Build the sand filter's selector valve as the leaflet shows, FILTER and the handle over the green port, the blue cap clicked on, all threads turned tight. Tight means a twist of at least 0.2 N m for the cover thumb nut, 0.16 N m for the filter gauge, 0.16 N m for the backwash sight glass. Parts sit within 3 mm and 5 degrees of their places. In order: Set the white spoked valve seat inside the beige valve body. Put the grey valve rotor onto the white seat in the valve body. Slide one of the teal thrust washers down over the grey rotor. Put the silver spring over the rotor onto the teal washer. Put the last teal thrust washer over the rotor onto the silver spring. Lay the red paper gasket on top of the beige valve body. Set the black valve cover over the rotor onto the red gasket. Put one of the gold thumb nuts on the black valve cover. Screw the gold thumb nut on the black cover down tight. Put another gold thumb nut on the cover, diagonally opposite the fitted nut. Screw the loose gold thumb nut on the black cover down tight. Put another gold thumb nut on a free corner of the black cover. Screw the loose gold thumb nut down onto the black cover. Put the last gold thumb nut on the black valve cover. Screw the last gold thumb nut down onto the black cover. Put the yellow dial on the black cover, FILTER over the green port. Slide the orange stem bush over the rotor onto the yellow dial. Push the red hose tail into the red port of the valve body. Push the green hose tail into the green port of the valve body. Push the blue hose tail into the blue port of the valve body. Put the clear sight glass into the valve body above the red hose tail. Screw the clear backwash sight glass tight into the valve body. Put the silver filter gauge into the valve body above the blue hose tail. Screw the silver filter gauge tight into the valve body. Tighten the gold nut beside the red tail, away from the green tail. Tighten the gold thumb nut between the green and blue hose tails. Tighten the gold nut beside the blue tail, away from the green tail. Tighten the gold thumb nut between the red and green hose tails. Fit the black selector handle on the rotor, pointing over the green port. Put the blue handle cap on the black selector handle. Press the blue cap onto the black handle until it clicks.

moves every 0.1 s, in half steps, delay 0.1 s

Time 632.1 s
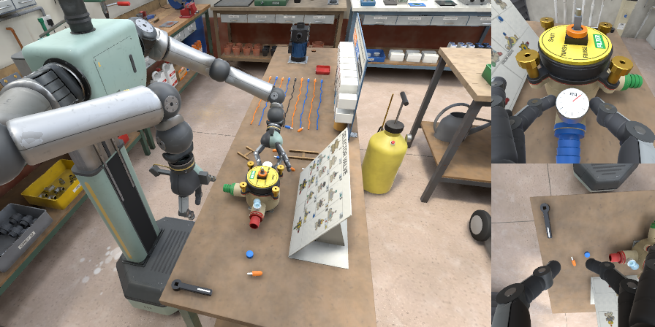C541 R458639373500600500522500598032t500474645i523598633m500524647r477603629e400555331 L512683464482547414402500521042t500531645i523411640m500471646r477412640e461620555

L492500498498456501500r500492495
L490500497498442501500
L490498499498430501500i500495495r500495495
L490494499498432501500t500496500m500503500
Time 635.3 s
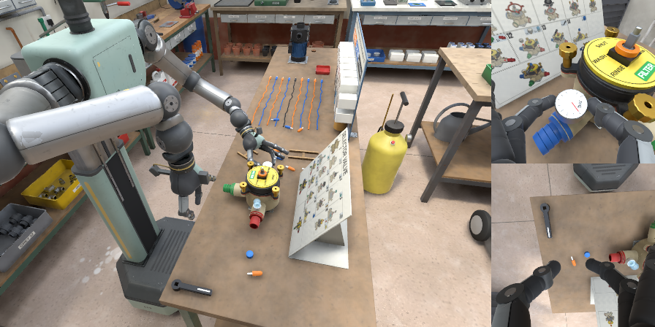C541 R458640373500600500522500598032t500474645i523598633m500524647r477603629e400555331 L512682464544548424414499449037t500526644i523404634m500472646r477404634e427638573

L505502503500576500500i500507505r500507504
L503502503500566500500i500507504r500507504
L504502501502560499500i500507504m500516496r500507504
L504502501502556499500t500491498i500507504r500507504
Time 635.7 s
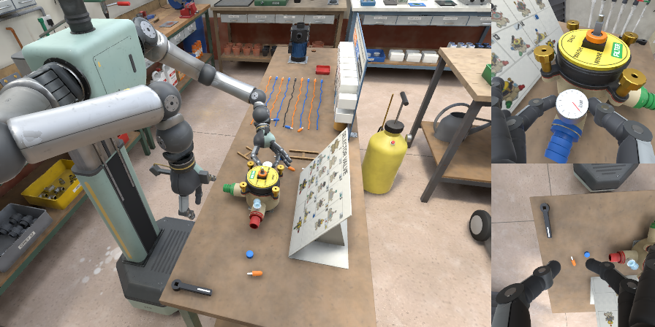C541 R458640373500600500522500598032t500474645i523598633m500524647r477603629e400555331 L512682464501546411400500499036t500526644i523411639m500473646r477412639e449628565

L502500501502548499500i500507504r500507504
L503500503502536499500t500494499i500503502m500510498r500503502
L503498503503520497500t500499500i500498499m500503500r500498499
L501498504503508497500t500500499i500496497m500499500r500495497
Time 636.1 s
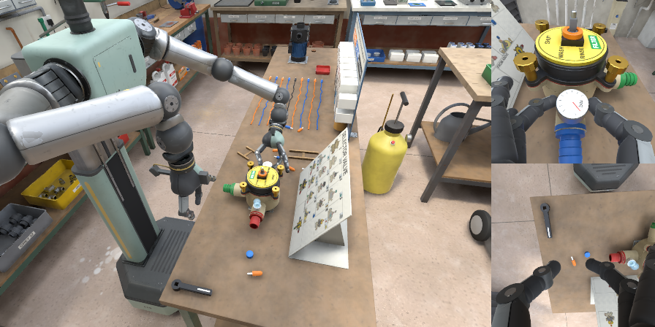C541 R458640373500600500522500598032t500474645i523598633m500524647r477603629e400555331 L512682464471546416406500533036t500527644i523419644m500473646r477419643e469614545

Lt500499499
Lt500500499m500498499
Lm500499500
Li500499500m500499500
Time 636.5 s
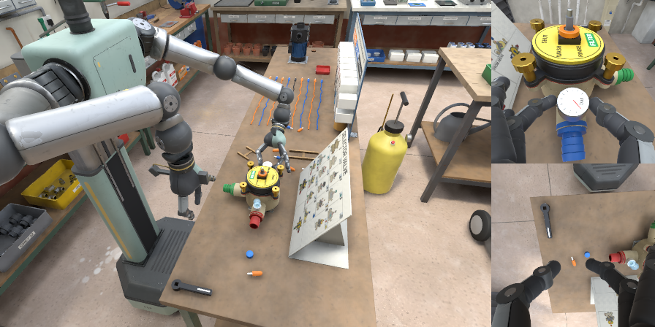C541 R458639373500600500522500598032t500474645i523598633m500524647r477603629e400555331 L513682465469547418407501536040t500529644i523415641m500471646r477414641e471612542

hold
hold
L496498499
L496498499
hold
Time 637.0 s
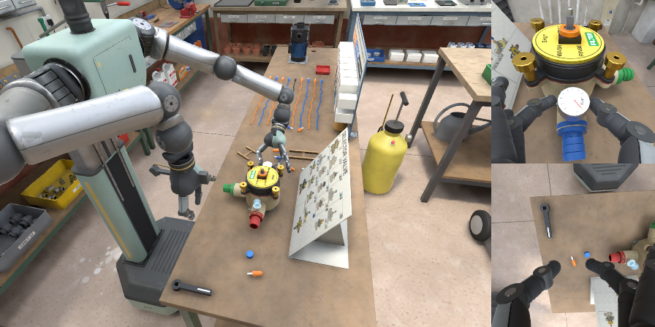C541 R458639373500600500522500598032t500474645i523598633m500524647r477603629e400555331 L513682464469548418407501536042t500530644i523414641m500471646r477414641e471612542

hold
L490500497499484502500e470528552
L488500497499468502500
L490498506498460499500
L493494504498460499500t500501500i500493495r500493496
